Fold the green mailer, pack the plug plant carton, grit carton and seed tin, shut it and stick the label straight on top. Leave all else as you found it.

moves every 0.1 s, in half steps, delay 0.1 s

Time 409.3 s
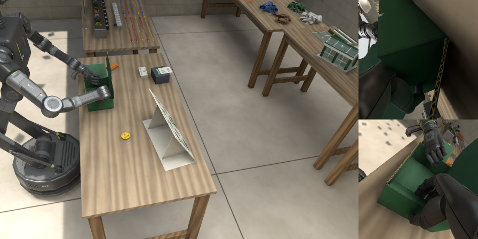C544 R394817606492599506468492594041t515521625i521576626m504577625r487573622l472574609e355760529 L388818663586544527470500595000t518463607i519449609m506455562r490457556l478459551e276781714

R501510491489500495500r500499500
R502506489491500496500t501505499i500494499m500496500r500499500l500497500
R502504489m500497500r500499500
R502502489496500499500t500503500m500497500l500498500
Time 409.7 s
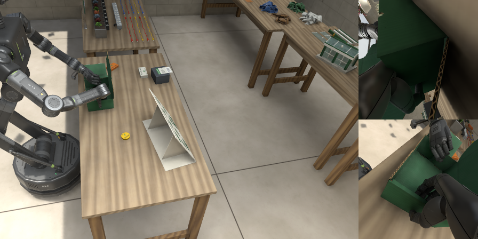C544 R395819605495600500468498595032t516526623i521573625m504574625r487572622l472571609e356759529 L388818663586544527470500595000t518463607i519449609m506455562r490457556l478459551e276781714

R502500489i500495500m500497500l500498500
R501498491t500503500i500495500r500499500l500498500
R501498491t500504499i500493499m500496499r500498500l500497500
R502498494t500505499i500492499m500495499
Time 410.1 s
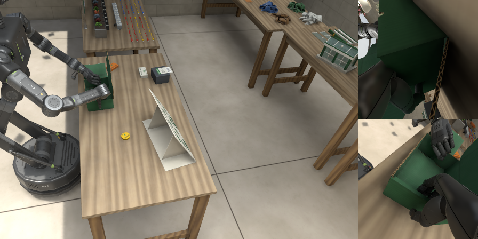C544 R395819603495600499468500595028t516530623i521572626m504573626r487571622l472569609e355759529 L388818663586544527470500595000t518463607i519449609m506455562r490457556l478459551e276781714

Rt500506499i500491499l500498500
Rt500505499i500491498m500495499r500498499
R500498500t500506499i500490498m500495499r500498499l501498500 L500498500500500500500
Rt500506498i499489498m500494499l501497500
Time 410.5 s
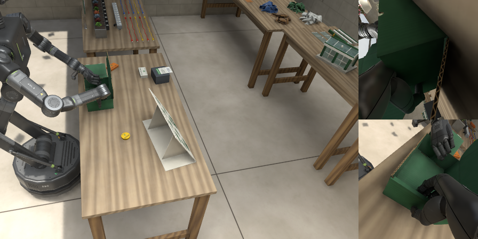C544 R395819603495600498468500595021t516534623i521569626m504570625r488569621l472567609e355759529 L387818663585545527470500595000t518463607i519449609m506455562r490457556l478459551e276780715

Rt501508498i499490498
R498498499t501511497i499490498m500495499r500499500l500498500
Rt501512496i500489497
R498498496t501514495i500488497m500494498l500499500 L497500501502500494500
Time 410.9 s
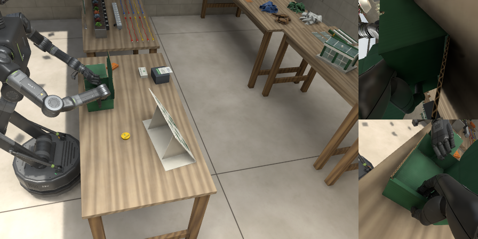C544 R395819603495600499468500595019t515534623i521568626m504568625r488568621l473564609e355759529 L388817663585545527470500595000t518463607i519449609m506455562r490457556l478459551e276780715

R499498494t502515495r500499500l500499500 L493504500502502489500
R500498493t502515495i499487497m500493498 L490506500504502488500
Rt502516494i499486496r500498500
hold
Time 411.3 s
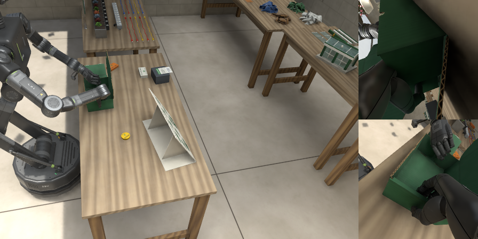C544 R395819603495600499467499595019t516535623i521568626m504569626r487568621l473564609e355759528 L387817663587542527470501595000t517463607i519449609m506454562r490457556l478459551e274781713

Rt502517493i500484495m500492497l500498500
Rt502518493r500497500
Rt502519492i499483495m501491497
Rt502520491r500497499
